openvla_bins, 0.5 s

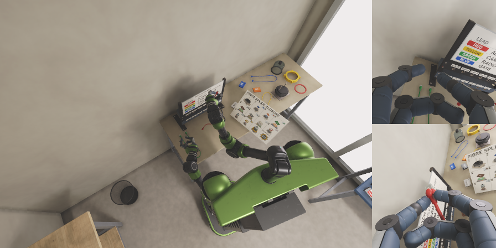R 202 -198 1353, 35 -47 81, 69 72 12, 0, tips 0 -14 147, 12 8 143, -12 -22 97. L -5 109 1452, -39 -56 73, 79 -61 -4, 0, tips 0 13 145, 12 -21 147, -12 21 97. Base. Camera 2552, -5 -44 -89

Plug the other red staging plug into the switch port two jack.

125 130 127 128 128 128 1 128 128 128 128 128 128 128 128 128 128 128 128 128 128 128 0 128 128 128 128 128 128 128 128 128 129 126 127
